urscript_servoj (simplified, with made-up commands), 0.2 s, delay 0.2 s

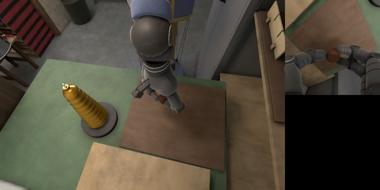R joints 132 21 -127 95 -60 38 -52, 814 -72 1158, 3 10 -99, -82 -57 -8, 20, tips 0 -23 158, 15 19 160, -15 20 160. Torso joints 653. Base. Camera 1039 -103 1624, -47 -7 -88, 5 99 -10
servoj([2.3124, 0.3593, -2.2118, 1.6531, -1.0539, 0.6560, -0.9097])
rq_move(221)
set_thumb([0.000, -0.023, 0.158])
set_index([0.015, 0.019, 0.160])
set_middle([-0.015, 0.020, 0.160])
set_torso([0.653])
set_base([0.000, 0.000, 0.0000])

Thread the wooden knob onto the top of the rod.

servoj([2.3829, 0.4601, -2.2203, 1.6461, -1.1775, 0.7062, -1.0895])
rq_move(246)
set_thumb([0.000, -0.016, 0.155])
set_index([0.015, 0.013, 0.157])
set_middle([-0.015, 0.013, 0.157])
